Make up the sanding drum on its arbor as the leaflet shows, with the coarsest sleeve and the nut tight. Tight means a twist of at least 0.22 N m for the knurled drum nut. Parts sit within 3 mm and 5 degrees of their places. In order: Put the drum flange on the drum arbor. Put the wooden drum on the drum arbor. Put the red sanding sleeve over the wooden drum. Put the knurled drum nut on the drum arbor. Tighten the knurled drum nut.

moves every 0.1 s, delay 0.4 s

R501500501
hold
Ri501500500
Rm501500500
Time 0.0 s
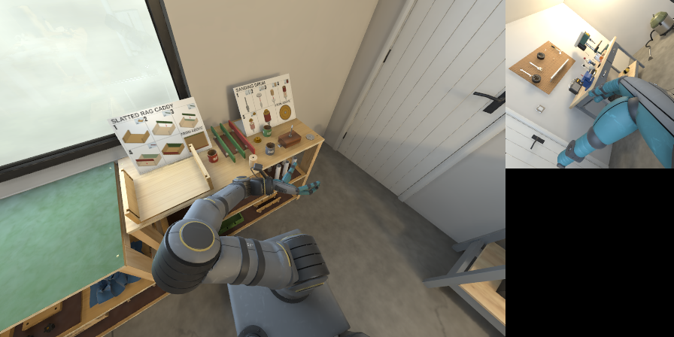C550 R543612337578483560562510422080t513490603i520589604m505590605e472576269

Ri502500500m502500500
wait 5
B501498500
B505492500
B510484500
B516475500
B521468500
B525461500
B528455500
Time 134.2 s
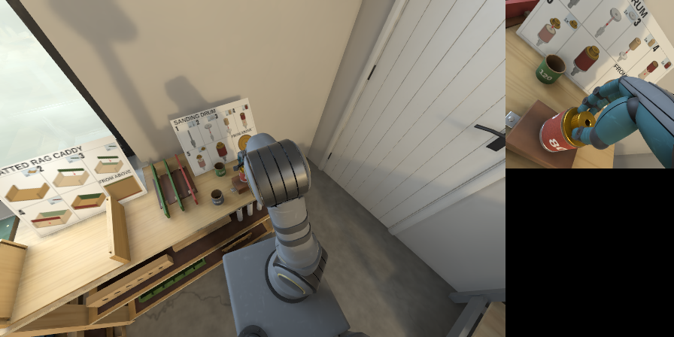C550 R490645380500600501461499592020t511519604i521549604m505555605e510550295

R501500500500508500500
R501500500500508500500
R501500501500508500500
R502500501499508500500t511535485
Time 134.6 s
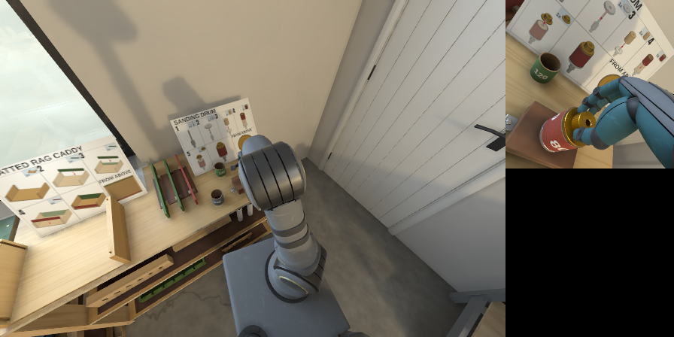C550 R490645380500600501469499595020t510519604i521548604m506556606e508550294

R502500501499508500500
R502500501500508500500
R502500501500508500500t513536484m494477488
R502500501500508500500
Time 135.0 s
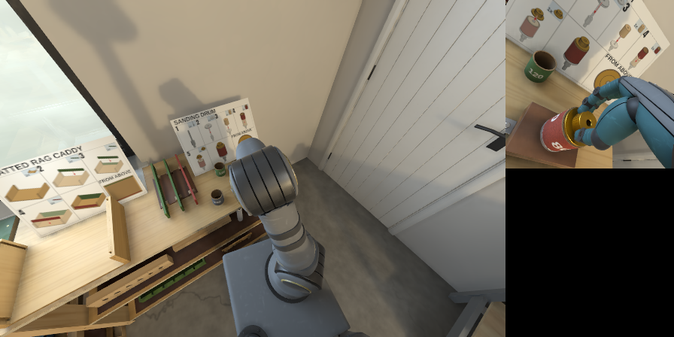C550 R490645380500600501477499597020t507519604i521548604m510556605e504551292

R502500500500508500500
R502500500500508500500
R502500500500508500500
Rt502529487m500476487
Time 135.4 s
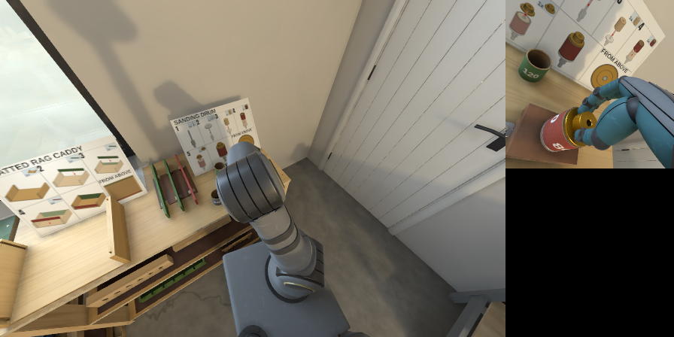C550 R491645380500600501485499599020t508520604i521548604m509556605e500553290

Rt496515492i498489495m500480491
R503499497500502500500i498488495
Rt495516491i496487495m499481491
Rt495517491i496486494m498480490
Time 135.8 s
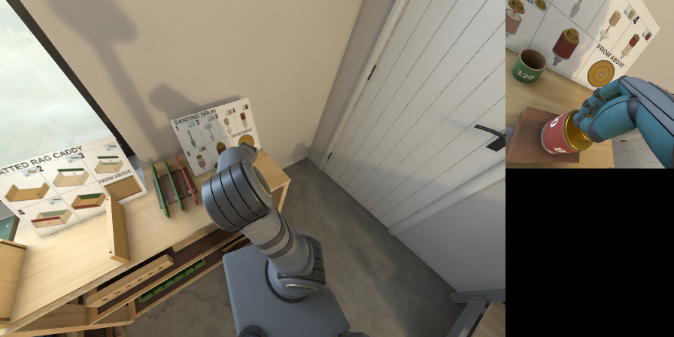C550 R490645380500600501493499600000t522540597i519543602m504551604e495555288

Rt496517491i498483493
R501499499500500500500t496518490i496482492m498480490
Rt496518489i495481491m498480489
Rt496519489i494480491m497479489
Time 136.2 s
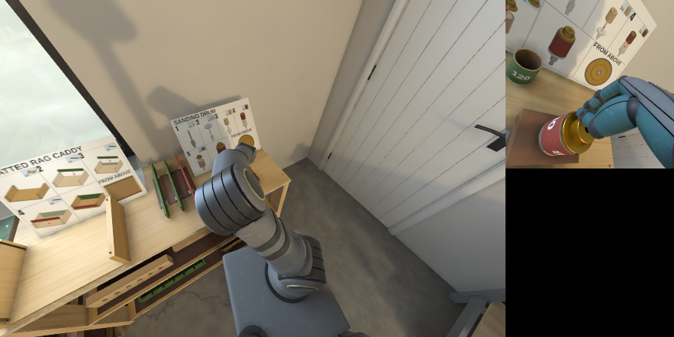C551 R488647374500600501497499600000t522541598i517544603m506548604e490559281

Rt496520488
Ri494479490
R502500496t497521487i493477489m497480488
Rt499519489i493480491
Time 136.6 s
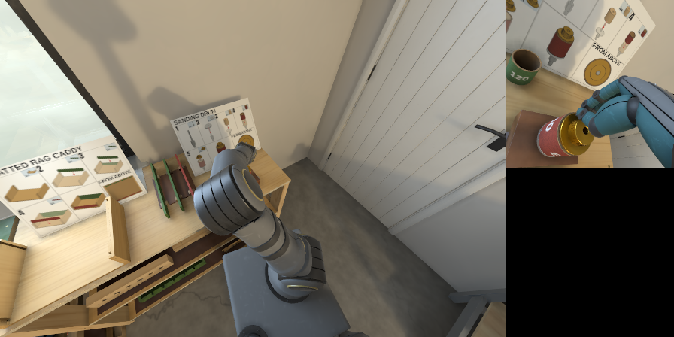C551 R488647375500600502497498600000t522542599i520545605m506546605e490559281

Rt497508495i496488495m498491494
Rt495484503i500507500m500510499
Rt494467504i499522500m501523500
Rt493463504i502521500m501521500
Rt492457505i499516500m500517500
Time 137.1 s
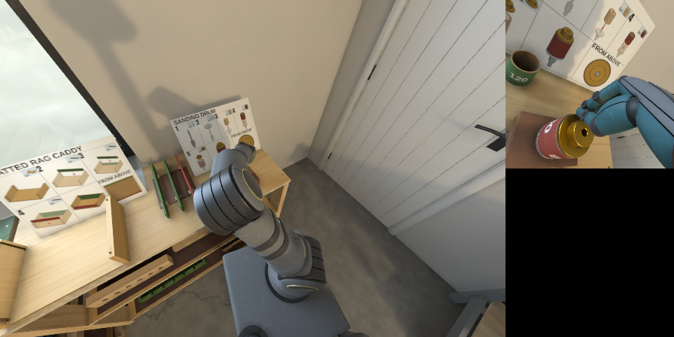C551 R488647375500600502497498600000t518543599i522546607m506543606e490559281

Rt491454504i499506499m500507499
Rt491452503m500503500
Rt490449501
Rt487450498
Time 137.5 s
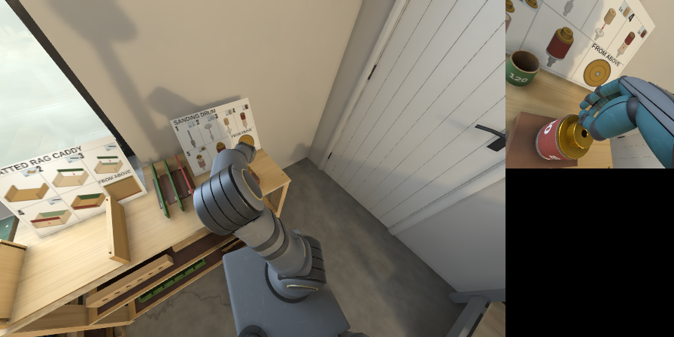C551 R488647376500600502497498600011t518539597i521564607m506562606e490559281

Rt491483497
Rt500512502i500499499
Rt504520504
Rt504518503
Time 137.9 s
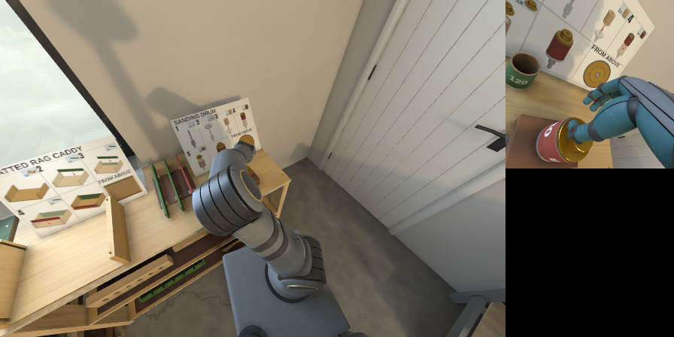C551 R488646375500600502498498600049t517507604i520569606m505569605e490559281

Rt502511501
R501500500500498500500
R501502499498486500500
R502503497498471500500
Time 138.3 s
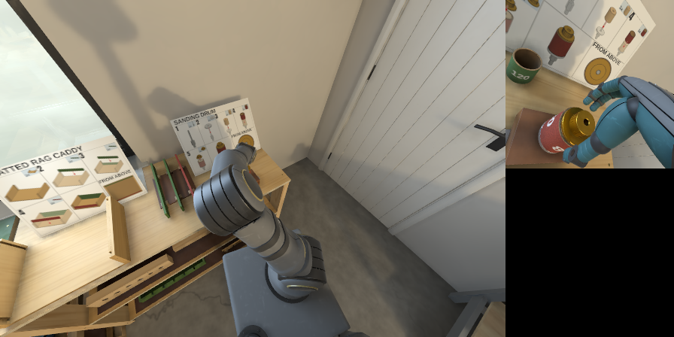C550 R491645381500600501497499600057t510499603i520568605m505569605e492557288

R502501498499457500500
R501496500501447500500
R500493501502449501500
R499494502502464501500
